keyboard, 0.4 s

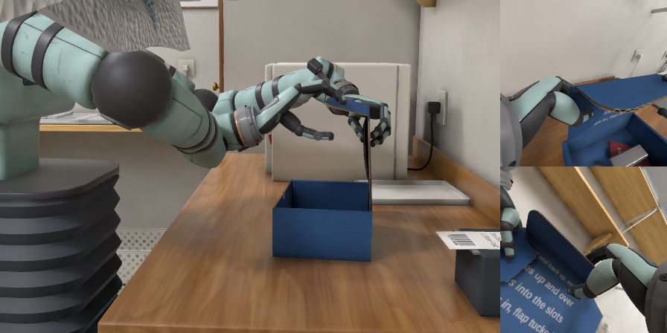R 128 94 983, 94 32 -12, 32 -95 -4, 44, tips 13 12 105, 18 69 105, 3 69 105. L 204 135 1081, -15 61 -78, -97 8 25, 1, tips 13 -30 103, 18 -45 102, 3 -44 106. Base. Camera 298, 0 17 99, 100 0 0

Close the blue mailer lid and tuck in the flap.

R> a37 r2 s8 q1 j3 x4 index 0 -2 0 middle 0 -2 1 L> x1 thumb 0 0 1 middle 1 2 -1
